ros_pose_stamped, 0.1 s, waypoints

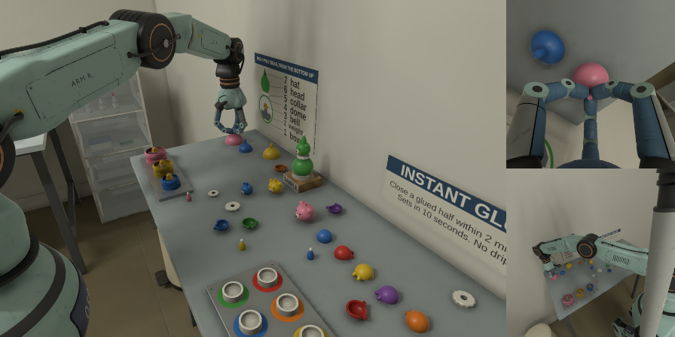R 529 427 832, 0 -1 -100, -25 97 -1, 4, tips 0 -11 132, 8 5 132, -8 4 132. Base. Camera 145 -501 1239, 38 79 -47, 89 -45 -4
pose: {position: {x: 0.5288, y: 0.4266, z: 0.8315}, orientation: {x: 0.128, y: -0.992, z: 0.005, w: 0.002}}
gripper: {position: 0.0040}
thumb: {thumb_x: 0.0000, thumb_y: -0.0113, thumb_z: 0.1319}
index: {index_x: 0.0084, index_y: 0.0046, index_z: 0.1320}
middle: {middle_x: -0.0080, middle_y: 0.0044, middle_z: 0.1319}
base: {forward: 0.0000, left: 0.0000, turn_left: 0.000}

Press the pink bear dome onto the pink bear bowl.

pose: {position: {x: 0.5289, y: 0.4265, z: 0.8316}, orientation: {x: 0.126, y: -0.992, z: 0.007, w: 0.002}}
gripper: {position: 0.0000}
thumb: {thumb_x: 0.0000, thumb_y: -0.0072, thumb_z: 0.1299}
index: {index_x: 0.0024, index_y: 0.0016, index_z: 0.1280}
middle: {middle_x: -0.0030, middle_y: 0.0023, middle_z: 0.1289}
base: {forward: -0.0003, left: 0.0000, turn_left: 0.000}
